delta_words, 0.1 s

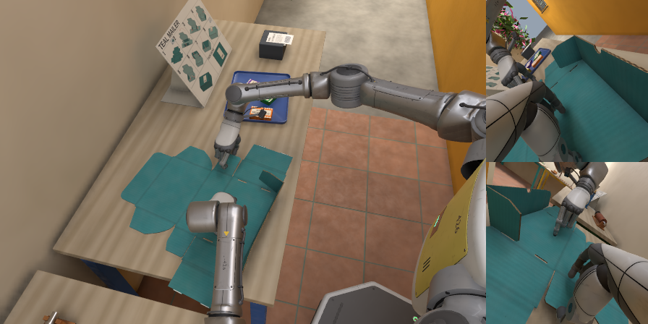R -73 934 746, -4 100 -9, -44 -9 -89, 35, tips 14 13 123, 17 82 123, 7 47 80, -11 43 71. L -84 940 520, -11 99 5, -38 0 -92, 50, tips 11 -6 133, 13 -97 134, 7 -47 79, -11 -43 70. Base. Camera 957, -2 78 62, 100 3 0

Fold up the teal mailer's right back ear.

R left 3 up 7 near 7 tipaway 3 ccw 1 tipright 1 close 16t503518497i500501500m500500500r500500499 L right 2 down 16 near 3 tipnear 1 tipright 1 close 2t500499500i503502501m500500500r500500500 B500500500
